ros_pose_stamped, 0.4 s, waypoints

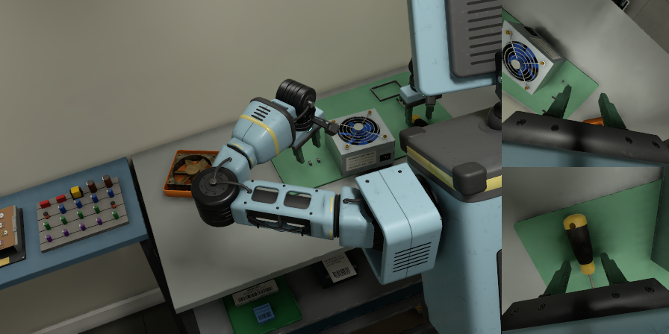R 595 -114 38, -1 -1 -100, -4 100 -1, 55. L 443 279 191, 13 -13 -98, -45 87 -17, 52. Base. Camera -572 575 1235, 69 -10 -71, -26 -96 -13
right_pose: {position: {x: 0.5947, y: -0.1143, z: 0.0382}, orientation: {x: 0.020, y: -1.000, z: 0.006, w: 0.003}}
right_gripper: {position: 0.0554}
left_pose: {position: {x: 0.4430, y: 0.2794, z: 0.1912}, orientation: {x: -0.238, y: 0.967, z: -0.079, w: 0.046}}
left_gripper: {position: 0.0515}
base: {forward: 0.0000, left: 0.0000, turn_left: 0.000}

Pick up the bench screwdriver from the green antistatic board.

right_pose: {position: {x: 0.5944, y: -0.1141, z: 0.0270}, orientation: {x: 0.028, y: -1.000, z: 0.004, w: 0.004}}
left_pose: {position: {x: 0.4433, y: 0.2793, z: 0.1910}, orientation: {x: -0.237, y: 0.968, z: -0.075, w: 0.047}}
base: {forward: -0.0004, left: 0.0003, turn_left: 0.000}
